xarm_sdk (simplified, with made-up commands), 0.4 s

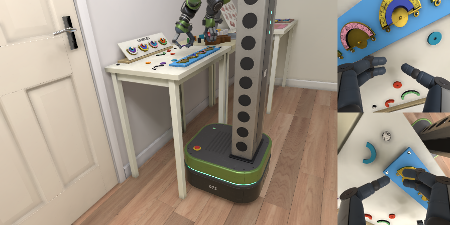R 209 -200 851, 0 0 -100, -77 64 0, 24, tips 0 -16 129, 12 25 131, -12 25 131. L 277 8 849, 0 0 -100, 54 84 0, 29, tips 0 23 130, 12 -22 130, -12 -23 131. Base. Camera -400 1168 1087, 53 -73 -44, -83 -55 -9
right.set_servo_cartesian([209.3, -200.5, 850.6, 179.9, 0.2, -129.5])
right.set_gripper_position(161)
right.move_thumb(0.0, -16.1, 129.5)
right.move_index(11.5, 24.8, 130.9)
right.move_middle(-11.5, 25.0, 131.0)
left.set_servo_cartesian([276.7, 8.3, 848.5, -179.7, -0.1, 147.2])
left.set_gripper_position(193)
left.move_thumb(0.0, 23.3, 129.6)
left.move_index(11.5, -22.1, 130.1)
left.move_middle(-11.5, -22.6, 130.6)
base.move(0.0, 0.0, 0.0)

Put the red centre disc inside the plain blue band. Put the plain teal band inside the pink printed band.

right.set_servo_cartesian([227.7, -254.2, 826.4, 179.9, 0.3, -169.6])
right.set_gripper_position(109)
right.move_thumb(0.0, -13.8, 128.4)
right.move_index(11.5, 18.1, 130.4)
right.move_middle(-11.5, 17.6, 130.6)
left.set_servo_cartesian([378.2, -31.7, 826.1, -180.3, 0.3, 176.6])
left.move_thumb(0.0, 23.4, 129.5)
left.move_index(11.5, -22.0, 130.1)
left.move_middle(-11.5, -23.1, 131.4)
base.move(-0.1, 0.0, 0.0)
